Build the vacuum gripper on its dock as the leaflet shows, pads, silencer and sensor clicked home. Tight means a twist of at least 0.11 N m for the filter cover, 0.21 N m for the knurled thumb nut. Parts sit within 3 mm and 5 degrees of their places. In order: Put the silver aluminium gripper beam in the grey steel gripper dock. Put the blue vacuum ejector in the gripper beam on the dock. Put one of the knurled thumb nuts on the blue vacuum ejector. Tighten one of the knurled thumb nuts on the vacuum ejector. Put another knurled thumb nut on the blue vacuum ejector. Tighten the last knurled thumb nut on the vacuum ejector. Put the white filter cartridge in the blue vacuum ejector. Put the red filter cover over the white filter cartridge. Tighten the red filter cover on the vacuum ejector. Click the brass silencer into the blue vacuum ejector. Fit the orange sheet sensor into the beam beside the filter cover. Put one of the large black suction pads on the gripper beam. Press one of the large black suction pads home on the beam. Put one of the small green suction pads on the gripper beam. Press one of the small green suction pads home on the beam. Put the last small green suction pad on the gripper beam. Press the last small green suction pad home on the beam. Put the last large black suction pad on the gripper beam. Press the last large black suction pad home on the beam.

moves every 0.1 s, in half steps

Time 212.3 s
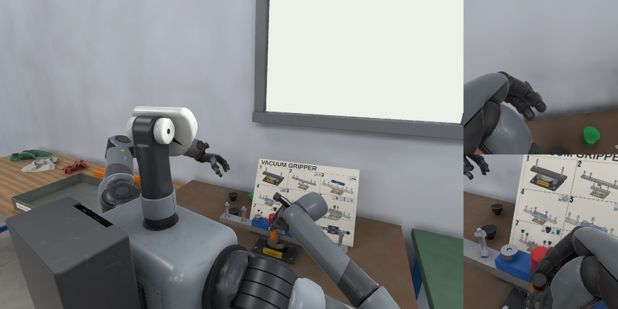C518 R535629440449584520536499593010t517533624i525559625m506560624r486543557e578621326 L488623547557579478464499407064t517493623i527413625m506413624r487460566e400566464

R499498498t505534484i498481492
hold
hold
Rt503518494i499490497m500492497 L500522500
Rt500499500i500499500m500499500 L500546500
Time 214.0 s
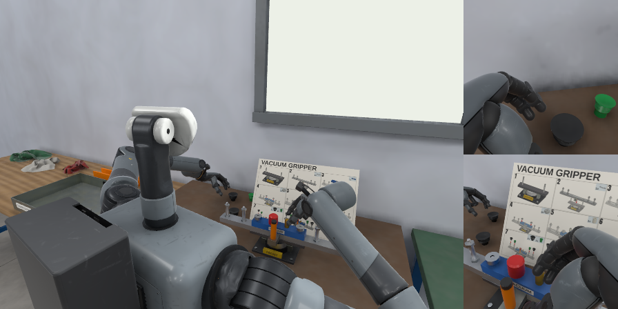C518 R547616432448583520533498594033t516522623i526571625m506571624r487540566e580613317 L488649547558579478464499407064t517493623i527413625m506413624r487460566e404577467

R580488440499490502500
R582492440499490502500
R581494438499490502500
R583498437499490502500
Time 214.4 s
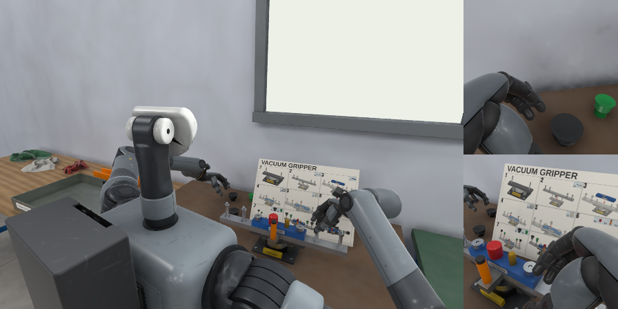C518 R564614419445582516526499596032t516522623i526571625m506571624r487540566e577612305 L488649547558579477464499407064t517493623i527413625m506413624r487460566e404577467

R583500437499490502500
R581504438499490502500
R581506438499490502500
R581508436499490504500
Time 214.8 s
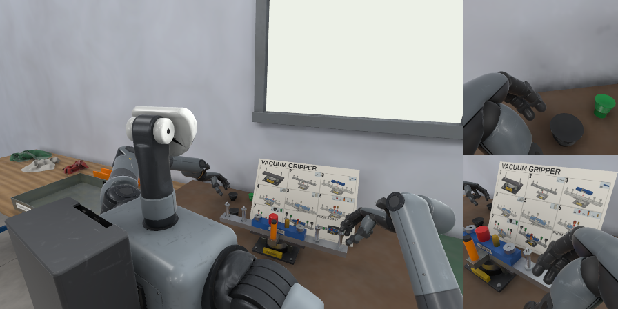C518 R584614404442580512519499598032t516522623i526571625m506571624r487540566e574614300 L488649547558579478464499407064t517493623i527413625m506413624r487460566e404577467

R579512436499490504500
R578518439499490502500
R567524446499492502500
R551528455499494502500
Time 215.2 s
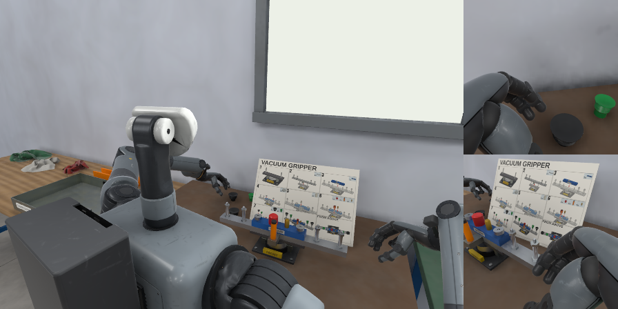C518 R598617392439579509513498599032t516522623i526571625m506571624r487540566e573615300 L488649547557579478464499407064t517493623i527413625m506413624r487460566e404577467

R527530473498494501500
R509526489
R501516498
hold
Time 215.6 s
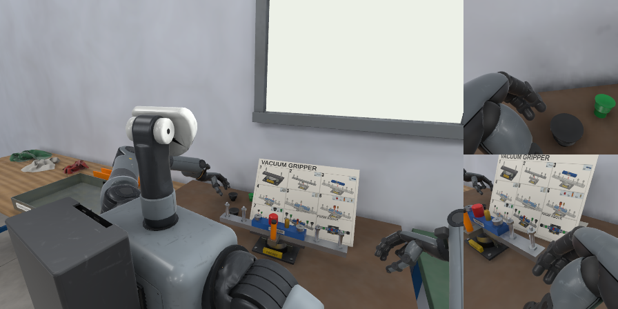C518 R602622388439579507511499599032t516522623i526571625m506571624r487540566e573616300 L488649547557579478464499407064t517493623i527413625m506413624r487460566e404577467

hold
hold
L515504500
L530508501
L539514503
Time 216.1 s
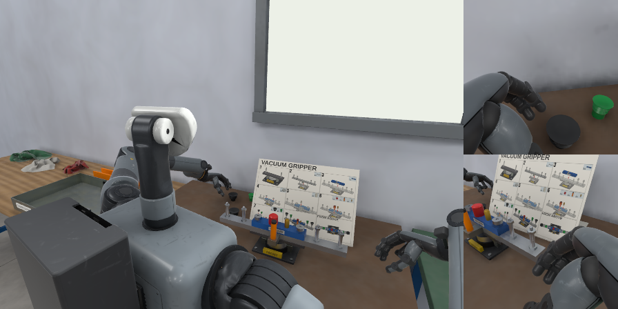C518 R602622388439579507511499599032t516522623i526571625m506571624r487540566e573616300 L491650547558579477464499407064t517493623i527413625m506413624r487460566e406578468

L539518503502502499500
L532522501
L522524497
L515520495
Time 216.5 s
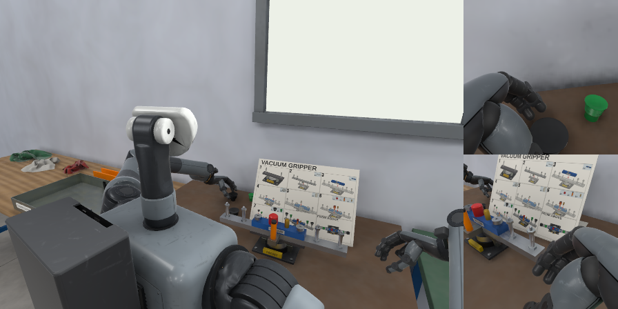C518 R602622388439579507511499599032t516522623i526571625m506571624r487540566e573616300 L498654547557579477463500407064t517493623i527413625m506413624r487460566e412581470

L510516497
L506510498
hold
hold
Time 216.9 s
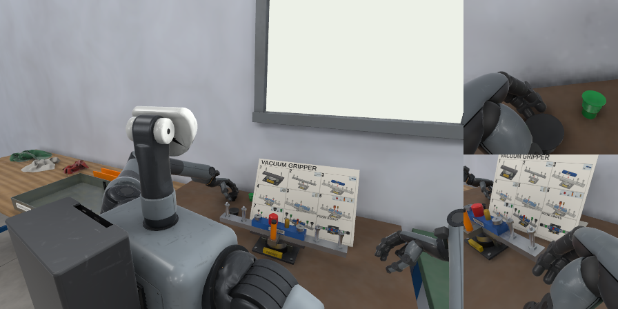C518 R602622388439579507511499599032t516522623i526571625m506571624r487540566e573616300 L499657547557579477463500407064t517493623i527413625m506413624r487460566e413582470

Lt500496500i500503500m500503500
Lt500490500i499509500m500508500
Lt500487500i499512500m500512500
Lt500488500i499512500m500512500
Lt500490500i499512500m500512500
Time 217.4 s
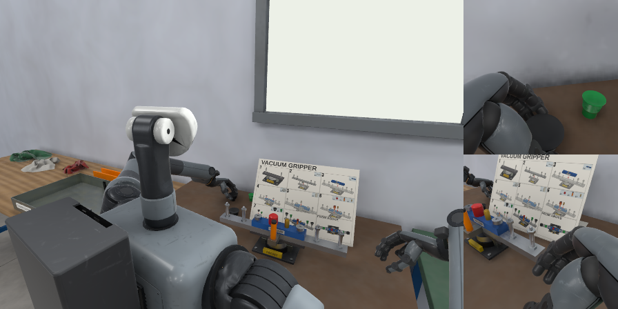C518 R602622388439579507511499599032t516522623i526571625m506571624r487540566e573616300 L499657547558579478463500407042t517482623i526424625m506424624r487460566e413582470

Lt500503500i500499500m500512500
Lt500496499i500503499m500501499
Lt502481496i499508498m500504497r500500498
Lt502472494i499512498m500506497r500500497
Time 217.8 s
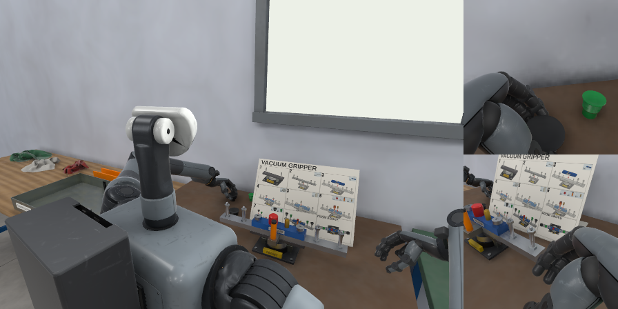C518 R602622388439579507511499599032t516522623i526571625m506571624r487540566e573616300 L499657547558579478463500407040t517484624i526426625m506429625r487460566e413582470

Lt502476495m500508497
Lt502477494i499514497m500511497r500500497
Lt503478495r500500497
hold
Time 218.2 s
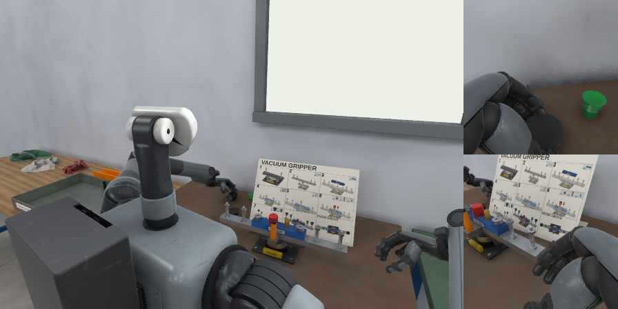C518 R602622388439579507511499599032t516522623i526571625m506571624r487540566e573616300 L499657547558579478463500407037t516480623i526426625m506428624r487460562e413582470

Lt503477495r500500497
hold
L500496500
L500482500r500499498
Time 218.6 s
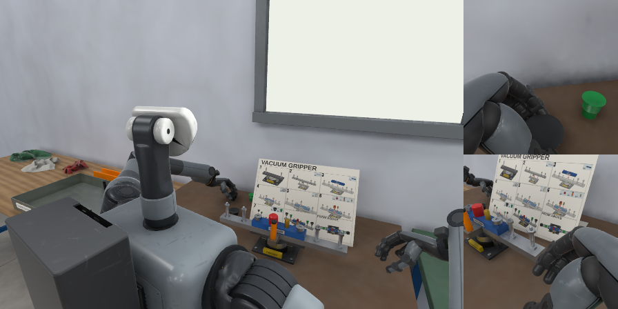C518 R602622388439579507511499599032t516522623i526571625m506571624r487540566e573616300 L499656547558579477463500407037t516480623i526426625m506428624r487460559e413582470

L501466496500502500500
L502444487500506500500
L504424474500510500500r500499499e480450489
L507416454500512500500t503475494i499515497e472438483
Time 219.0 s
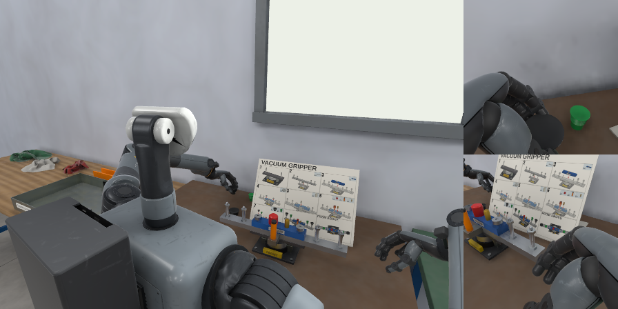C518 R602622389439579507511499599032t516522623i526571625m506571624r487540566e573616300 L500643543557579475459501409037t516480623i526426625m506428624r487458557e410575469

L514418435500514500500r500499499e464442479
L520426423500516500500t504472492i499516496m500513496r500499499
L524432415500516500500t504468490i499518496m500514495
L529442410498514501500t504467490m500515495
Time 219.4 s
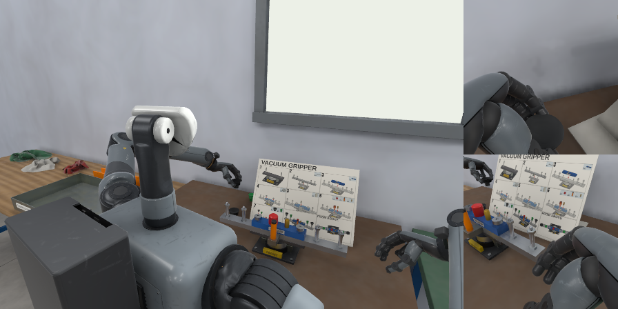C518 R602622388439579507511499599032t516522623i526571625m506571624r487540566e573616300 L504627526554579469449501414036t517480623i526426625m506429624r486457556e402563464

L535448408498514501500
R500500500 L539454407500516500500
L542460406500516500500e495468483
L544464405500514500500e502466485
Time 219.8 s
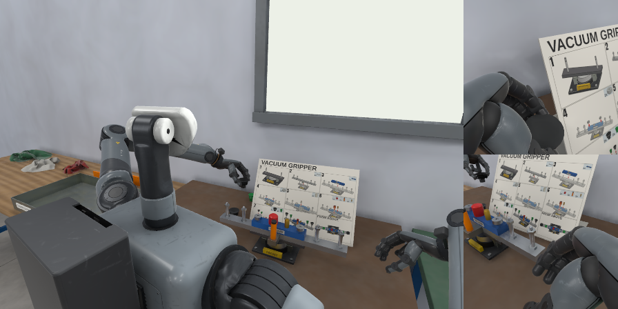C518 R602622389439579507511499599032t516522623i526571625m506571624r487540566e573616300 L511619508550579465442501419036t516480623i526426625m506429624r486457556e399556459

L549466406500514500500e507470489
L553470406500516500500e517472493
L556472408500516500500t504470491i499517496m500513496e525472494
L559474411500514500500t504469491i499518496m500514496e532472496
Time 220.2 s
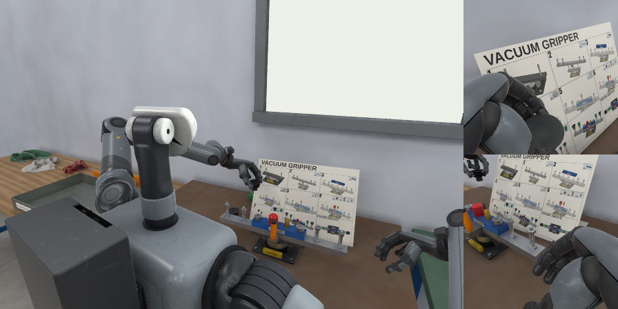C518 R602622389439579507511499599032t516522623i526571625m506571624r487540566e573616300 L523611485545579459432501427036t517480623i526426625m506429624r486457556e402549457

L561478412500514500500t504472492i499516496m500512496e541470498
L566480413499514498500t504469490i499518495m500514495e551468497
L569482412499514498500t504467490m500515495e559468495
L572486415500514500500t504470491i499517496m500513495e565472493
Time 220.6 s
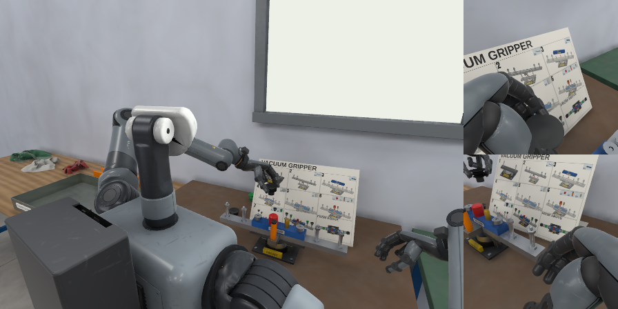C518 R602622389439579507511499599032t516522623i526571625m506571624r487540566e573616300 L538607466541579455425501434036t517480623i526426624m506429624r486457556e413542456

L574488419500516500500t503477494i499513497m500510497e571474493
L577488422499516498500
L579492424499514498500t503475494i499514497
L581498429500512500500
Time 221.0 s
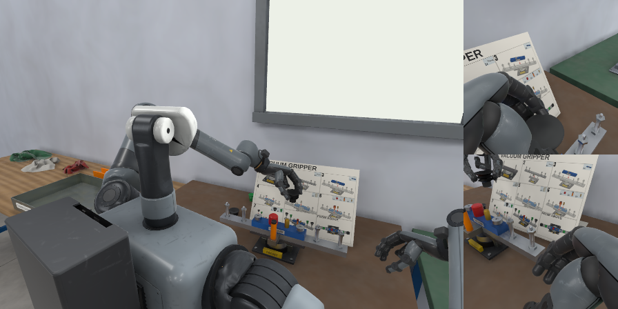C518 R602622388439579507511499599032t516522623i526571625m506571624r487540566e573616300 L554606449535579450418501443036t517480623i526426624m506429624r486457556e429537455

L585498430500514500500t504472492i499516497m500512496e584502489
L588500433499514498500t504468490i499518496m500514495e587514490
L588506440501514498500t504467490e586528493
L590514445502514499500
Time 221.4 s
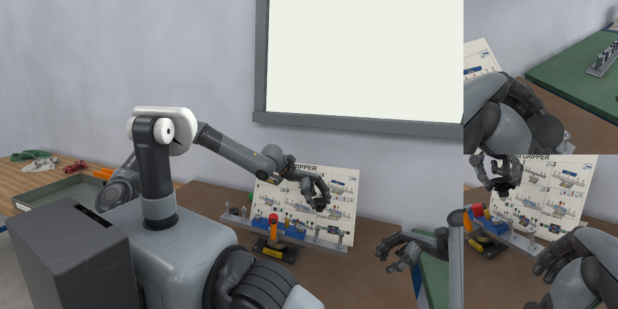C518 R602622388439579507511499599032t516522623i526571625m506571624r487540566e573616300 L573607434530579447412501453036t517480623i526426625m506429624r486457556e448541453

L590522452500512500500i498519495
L574534463499510498500
L554540477501508498500
L529534491
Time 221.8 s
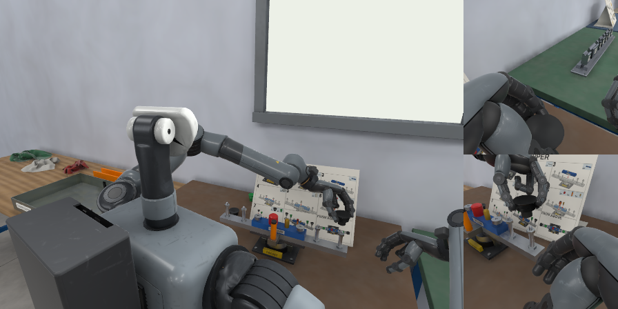C518 R602622388439579507511499599032t516522623i526571625m506571624r487540566e573616300 L588614426526579444409501459036t517480623i526426625m506429624r486457556e464553452

L508524500
L499512502500500500500t504470491i499517496m500513496
Lt503477494i499513497m500510497
hold
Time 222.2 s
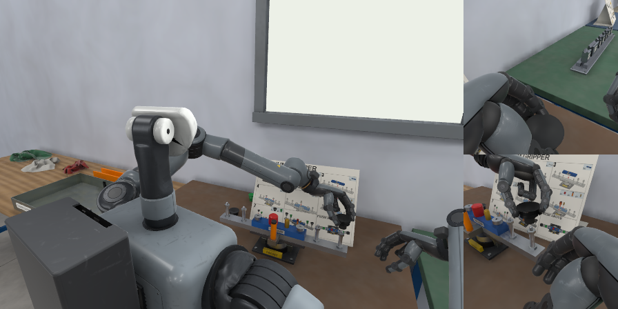C518 R602622389439579507511499599032t516522623i526571625m506571624r487540566e573616300 L588616426525579444409501460036t517480623i526426625m506429624r486457556e466556452

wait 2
L500500500
L502502501502500501500
L506504500503500503500
L506506498503500503500
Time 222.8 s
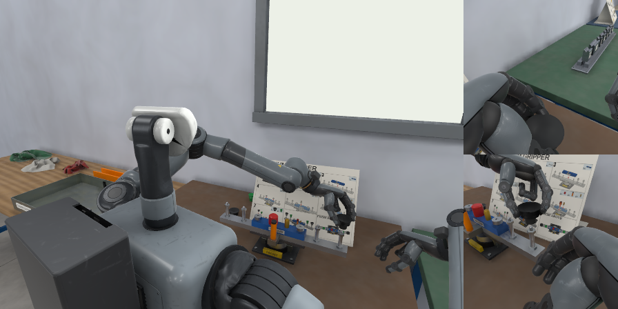C518 R602622389439579507511499599032t516522623i526571625m506571624r487540566e573616300 L588617426525580445409501460036t517480623i526426625m506429624r486457556e467556452

L504508499503500503500
L502508499
L500508500
L498510501e503498497
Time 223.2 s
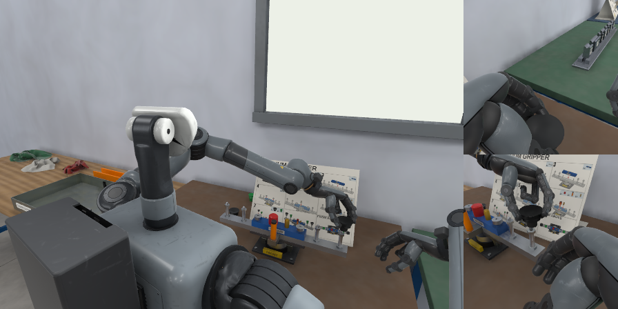C518 R602622388439579507511499599032t516522623i526571625m506571624r487540566e573616300 L589618426523581447408500460036t517480623i526426625m506429624r486457556e468556451

L500510500e503498497
L500510500e504502499
L500510500e502502499
L498510501e502502499
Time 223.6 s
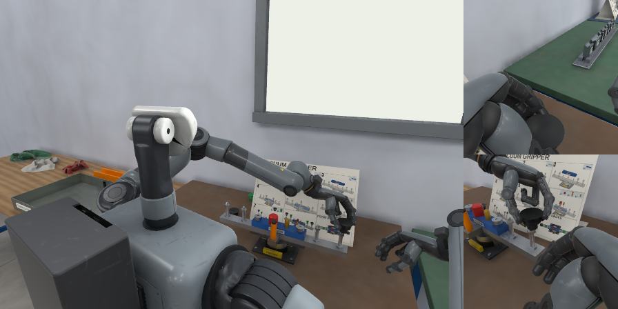C518 R602622388439579507511499599032t516522623i526571625m506571624r487540566e573616300 L589620426524581447409500460036t517480623i526426625m506429624r486457556e469556451

L500500500t502474493i499516497m500511497
Lt502472492i499517496m500512496
L500500500
hold
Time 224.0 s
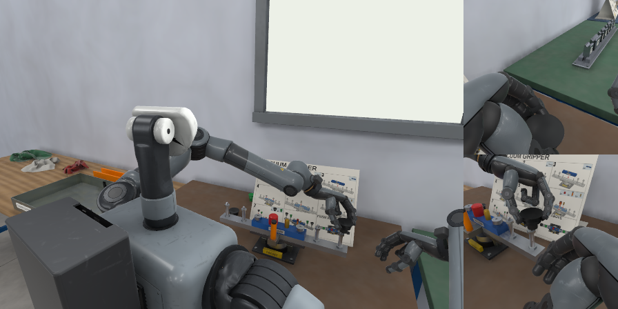C518 R602622388439579507511499599032t516522623i526571625m506571624r487540566e573616300 L589620426523581447409500460036t517480623i526426625m506429624r486457556e468557451

hold
hold
L500494500t502477494i499514497m500510497
L500488500
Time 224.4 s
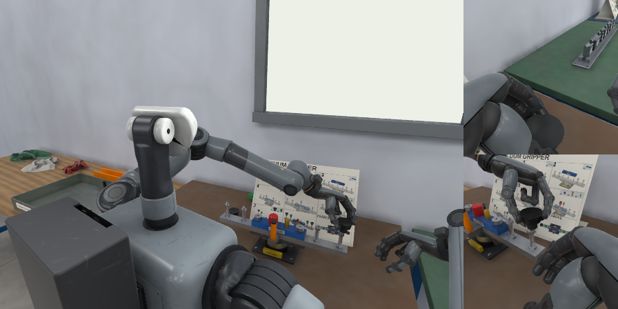C518 R602622388439579507511499599032t516522623i526571625m506571624r487540566e573616300 L589620426523581447408500460036t517480623i526426625m506429624r486457556e468556451

L498490501
hold
hold
L500498500
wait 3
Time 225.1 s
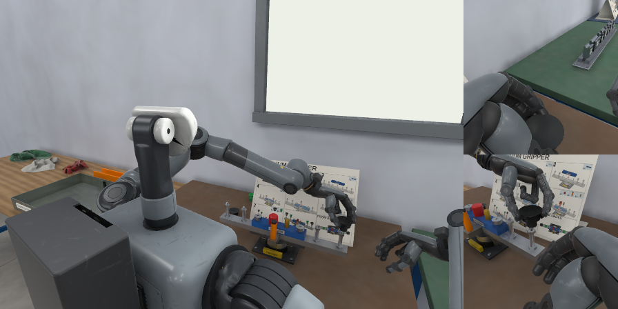C518 R602622388439579507511499599032t516522623i526571625m506571624r487540566e573616300 L589619426523581447408500460036t517480623i526426625m506429624r486457556e468556451

L496500501498500501500
L492500502
L494504502498500501500
L499508502
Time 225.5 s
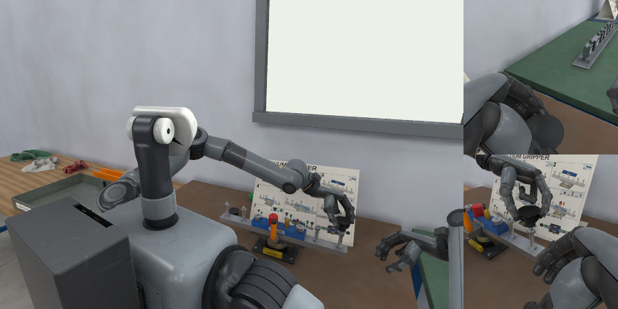C518 R602622389439579507511499599032t516522623i526571625m506571624r487540566e573616300 L588619426523581446408499460036t517480623i526426625m506429624r486457556e467556452

L500510500
L500510500
L500510500
L498512501
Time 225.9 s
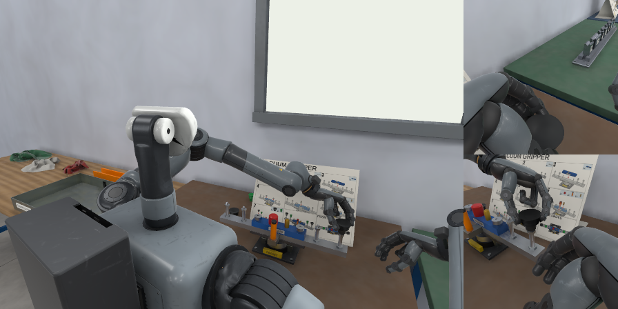C518 R602622388439579507511499599032t516522623i526571625m506571624r487540566e573616300 L588621427523581446409499460036t517480623i526426625m506429624r486457556e468557452

hold
hold
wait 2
Lt502488498i499507499m500505499
Lt501500500i500501500m500501500
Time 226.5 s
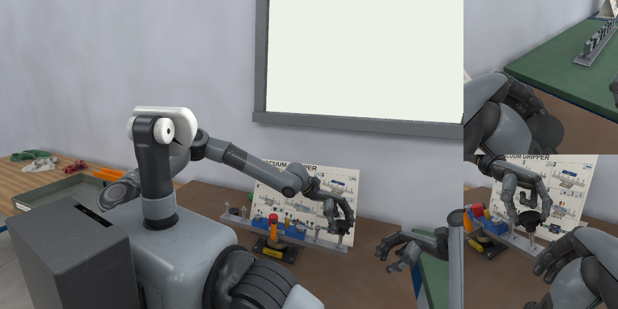C518 R602622389439579507511499599032t516522623i526571625m506571624r487540566e573616300 L588622427523581446409499460036t516480623i526426625m506429624r486457556e468557452

Lt500501500i500499500m500499500
Lt500501500i500498500m500498500
Lt500501500i500498500m500498500
Lt500502500i500498500m500497500
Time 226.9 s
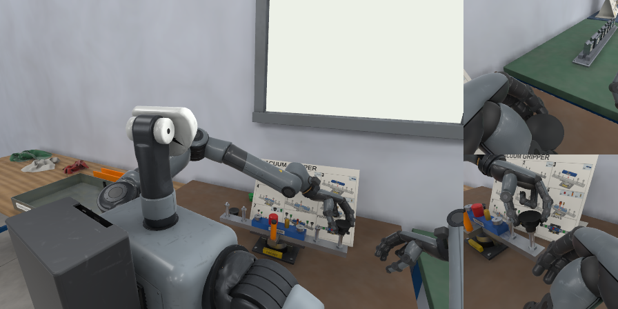C518 R602622389439579507511499599032t516522623i526571625m506571624r487540566e573616300 L588622427523581446408499460041t516483623i526424625m506426625r486457556e468557452

Lt500508500i501492500m500490500r500501504
Lt500510500i501490500m500488500r500501505
L500500500i501493500m500491500r500501505
Lr500501505
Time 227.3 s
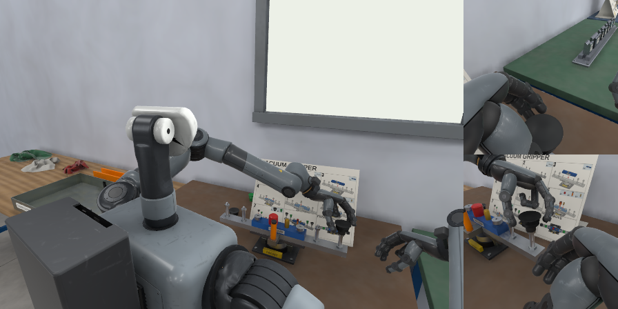C518 R602622388439579507511499599032t516522623i526571625m506571624r487540566e573616300 L588622426523581446408499460058t516490623i527415625m506416625r487458560e468557452

Lt500501500r500501505
Lr500501504
L500488500
L500468500r500500501
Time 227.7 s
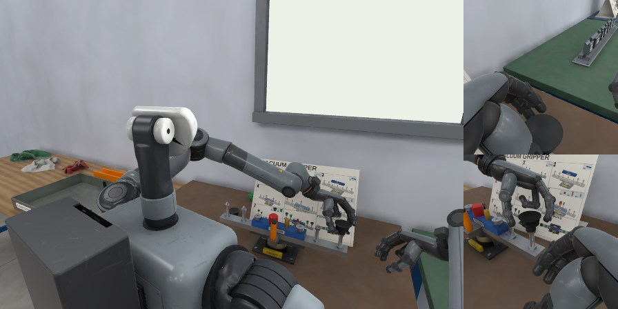C518 R602622388439579507511499599032t516522623i526571625m506571624r487540566e573616300 L588621426523581445408499460062t516493623i527414625m506414625r487460566e468557452

L506460505r500500501
L517466509
L529484514
L539496517
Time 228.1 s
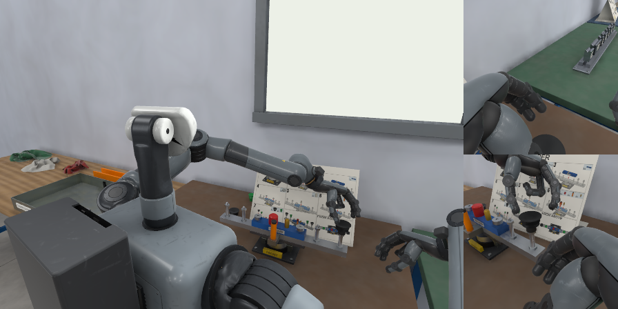C518 R602622388439579507511499599032t516522623i526571625m506571624r487540566e573616300 L592614428523581446408499460062t516493623i527414625m506414625r487460567e469560452

L536504516
L527504513
L514504506
L503508503
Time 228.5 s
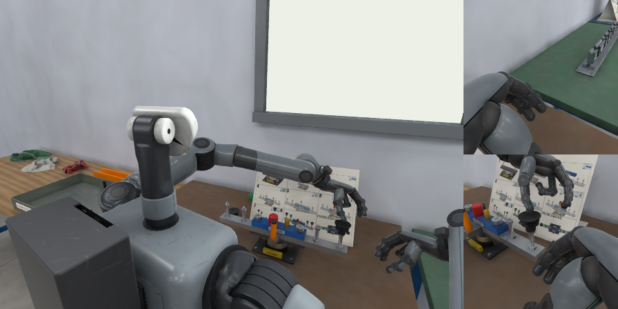C518 R602622388439579507511499599032t516522623i526571625m506571624r487540566e573616300 L598615431523581445408499460062t516493623i527414625m506414625r487460567e474566450

L501516502
L499524504e502504499
L497530503e502502499
L498538501
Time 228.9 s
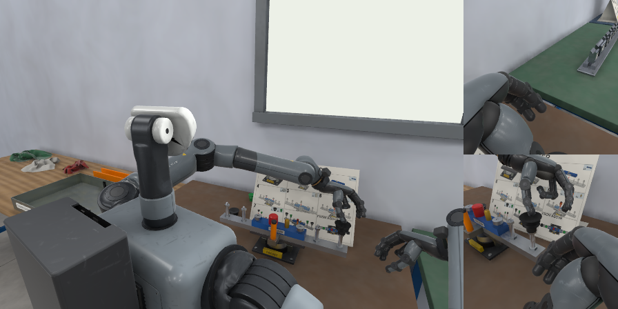C518 R601622388439579507511499599032t516522623i526571625m506571624r487540566e573616300 L597617432524580445408499460062t521493623i527414625m506414625r487460567e474566450

L500540500
L503536497t493500500
hold
Lt490501501
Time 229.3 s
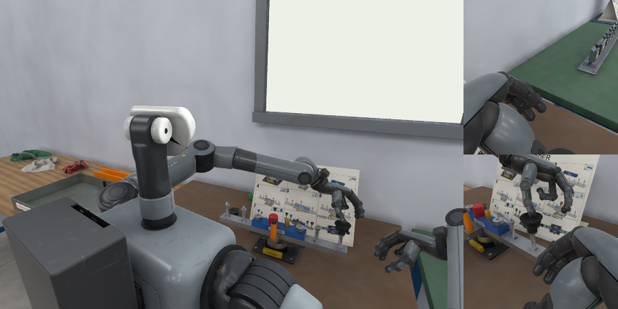C518 R601622388439579507511499599032t516522623i526571625m506571624r487540566e573616300 L597618433523580444408498460061t524492623i527414625m506414625r487460567e474568450

Lt489501501
L504520493t488501501
L505496490t487502500
L494472500504498499500t485503499
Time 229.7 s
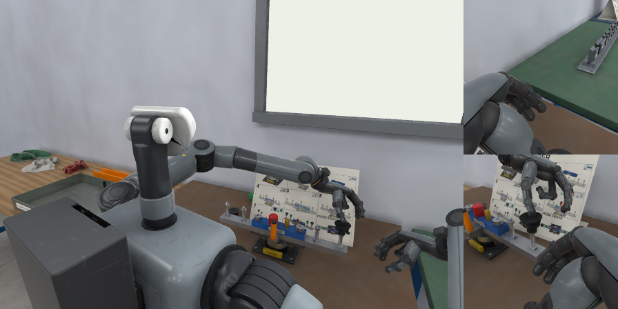C518 R601622388439579507511499599032t516522623i526571625m506571624r487540566e573616300 L597617432522580444408497460060t519490625i527414625m506414625r487460567e474567450

L468450520503494497500t488503498
L437446540503490495500t499501499e432438529
L413466550501490498500t506500500e416442534
R496498501 L404486555500490500500t508498501i500504500m500505500e408456534
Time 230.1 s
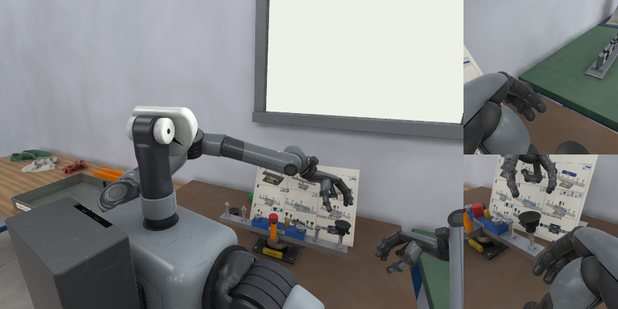C518 R602622388439579507511499599032t516522623i526571625m506571624r487540566e573616300 L586608439527581447411499454062t511493623i527414625m506414625r487460567e461556455

R501502502 L404498555498490501500t505496500e406466529
R502502499 L406504549498492501500t502496500i500504500m500505500e408472522
L404504548500492500500t501496500i500503500
L401506547500490500500m500502500
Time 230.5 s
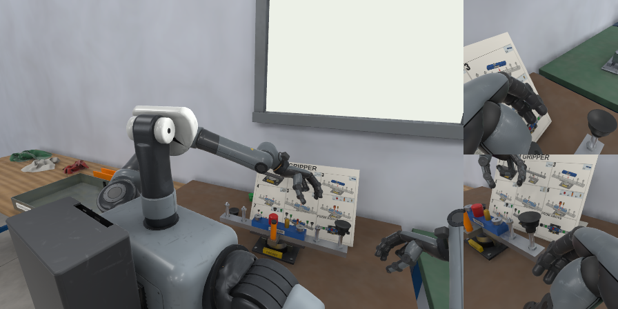C518 R602622389439579507511499599032t516522623i526571625m506571624r487540566e573616300 L568608449530580449414499448054t516489624i527418625m506419625r487460567e441549460

L399508545498490501500t501488499i500506499m500506498r500500498
L401510545498490501500t500499500i500501500m500501500r500501500e406496501
L401514545501490502500t500501500i500499500m500499500r500500501e406498495
L400514543501490502500t500504500r500500501e404508494
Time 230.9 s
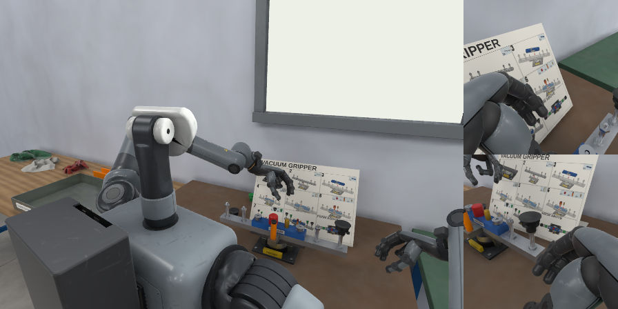C518 R602622389439579507511499599032t516522623i526571625m506571624r487540566e573616300 L546610459535580451419500441045t517483623i526422625m506422624r487460566e420547461

L398514542498490501500e403516490
L397516540498490501500
L397516540501490502500
L397516538501490502500
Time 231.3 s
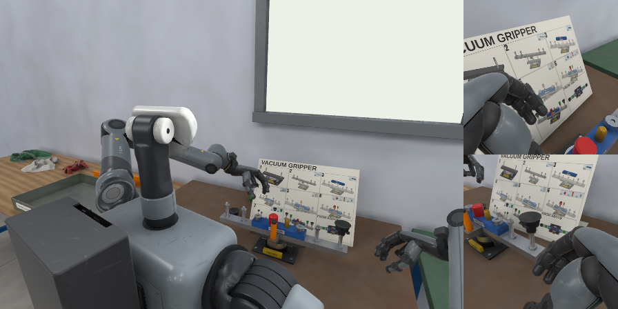C518 R602622388439579507511499599032t516522623i526571625m506571624r487540566e573616300 L525613468539579454424500435050t517486623i527420625m506420624r487460567e398552457

L396516536501492502500
L398518535501492502500
L398518535498490501500
L395518534498490501500
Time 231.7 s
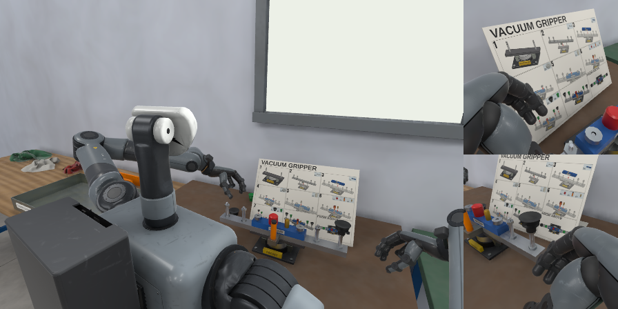C518 R602622388439579507511499599032t516522623i526571625m506571624r487540566e573616300 L500616477543579457430500429050t517486623i527420625m506420624r487460567e379560448

L395518532501490502500
R500500500 L395520532501490502500
L395520532499490502500e445540437
L394520530499490502500
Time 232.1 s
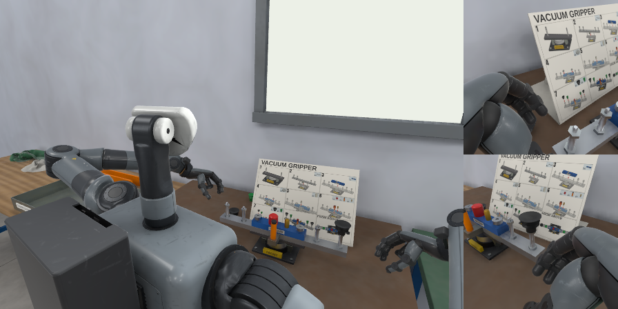C518 R602622388439579507511499599032t516522623i526571625m506571624r487540566e573616300 L477620484547579461436500423050t517486623i527420625m506420624r487460567e365568434

L396520528500490500500
L395522526500490500500
L395522526498490501500
L394522524499490502500
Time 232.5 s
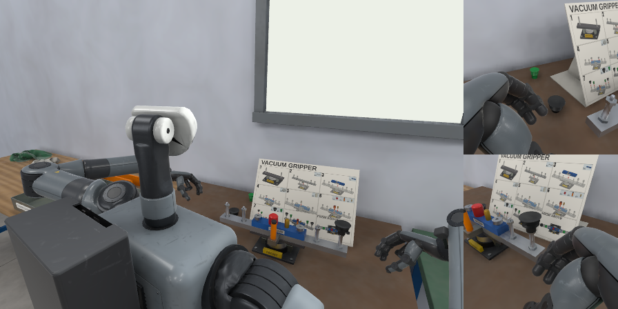C518 R602622388439579507511499599032t516522623i526571625m506571624r487540566e573616300 L455625490550579465442500418050t517486623i527420625m506420624r487460567e357576420

L394524522499492502500e485508452
L394524522500492500500e492490461
L395524519500490500500e495488468
L397524519499490502500e495498468
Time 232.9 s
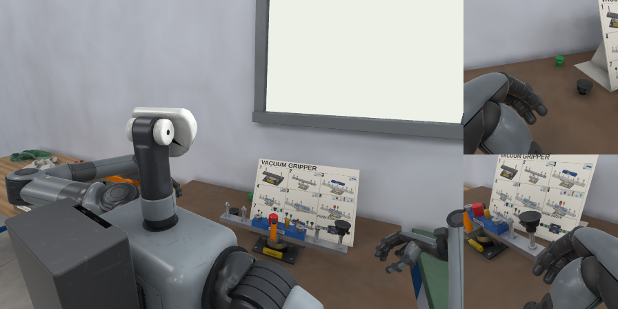C518 R602622388439579507511499599032t516522623i526571625m506571624r487540566e573616300 L432630495553579468449500414050t517486623i527420625m506420624r487460567e355576411

L396524517500490500500e497494476
L394530516500490500500e498496480
L396530515498490501500e498506486
L397534512498490501500
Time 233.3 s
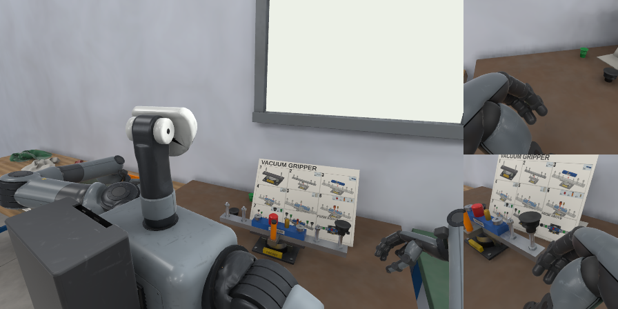C518 R602622388439579507511499599032t516522623i526571625m506571624r487540566e573616300 L410636498555579472455500410050t517486623i527420625m506420624r487460567e354577407

L399538512500490500500e499508498
L409540509500490500500e500500508
L426542504500492500500e501500510
L451538503501494502500e500506508
